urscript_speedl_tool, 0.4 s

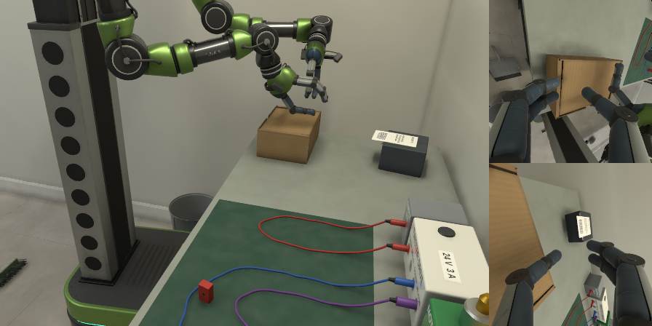R 205 357 1063, 84 52 -14, 47 -84 -28, 39, tips 0 -22 146, 12 32 147, -12 35 147. L 212 361 1208, -12 87 -48, -27 -50 -83, 33, tips 0 26 146, 12 -25 146, -12 -25 146. Base. Camera 504, 1 45 89, 100 -2 0

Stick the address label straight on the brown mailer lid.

speedl(in_tool([-0.010, -0.009, 0.235, 0.16, 0.04, -0.06]), a=5) # right
rq_move(200) # right
set_thumb([0.000, 0.000, 0.000]) # right
set_index([0.000, -0.020, 0.000]) # right
set_middle([0.000, -0.020, 0.000]) # right
speedl(in_tool([0.000, 0.000, 0.000, 0.00, 0.00, 0.00]), a=5) # left
rq_move(186) # left
set_thumb([0.000, 0.000, 0.000]) # left
set_index([0.000, 0.000, 0.000]) # left
set_middle([0.000, 0.000, 0.000]) # left
set_base([0.000, 0.000, 0.000])
